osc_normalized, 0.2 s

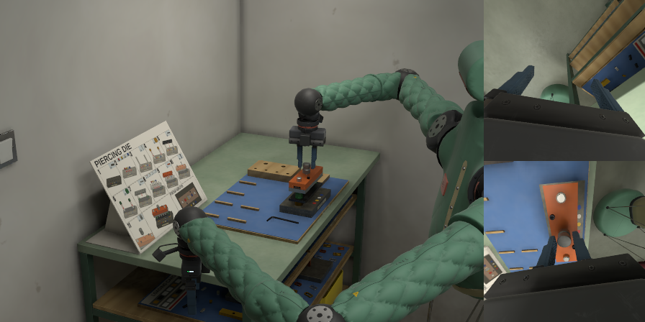R 481 -456 152, 0 0 -100, -96 28 0, 32. L 814 91 -3, 0 0 -100, 0 -100 0, 110. Base. Camera 682 1643 960, 0 -94 -35, -100 0 0

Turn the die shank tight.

[-0.002, 0.000, -0.001, 0.003, 0.002, 0.644, 0.43, 0.000, 0.000, 0.000, 0.000, 0.000, 0.000, -1.00, 0.000, 0.000, 0.000]
